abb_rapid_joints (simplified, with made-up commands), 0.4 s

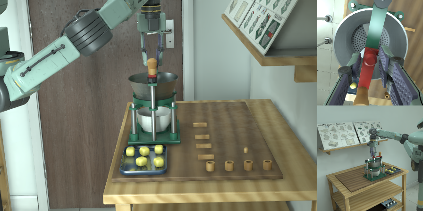R joints 33 119 -71 93 -59 103 -32, 655 173 264, 0 2 -100, 98 19 0, 31. Torso joints 619. Base. Camera 687 -1422 589, -1 96 -29, 100 0 -3
MoveAbsJ [33.4,118.7,-71.2,93.4,-58.5,103.5,-31.7], v10, fine, tool0;
g_MoveTo 31.0;
Set_torso [619.2];
Set_base [0.0,0.0,0.0];

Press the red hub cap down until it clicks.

MoveAbsJ [32.9,119.8,-70.3,91.2,-57.7,105.1,-32.4], v50, fine, tool0;
Set_base [0.1,0.1,0.0];
